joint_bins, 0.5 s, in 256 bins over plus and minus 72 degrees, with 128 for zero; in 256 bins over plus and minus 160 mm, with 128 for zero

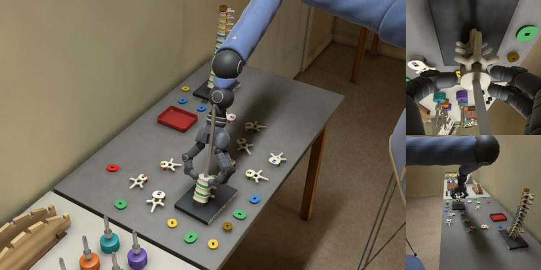R joints 96 43 -112 116 -40 -2 9, 714 -36 97, 15 52 -84, -89 45 12, 45, tips 0 -34 158, 15 33 160, -15 33 160. Torso joints 618. Base. Camera 597 1093 1183, 8 -78 -62, -99 -11 0

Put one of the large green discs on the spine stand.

133 133 129 138 121 122 142 74 128 129 128 128 128 128 128 126 128 128 128 128 128
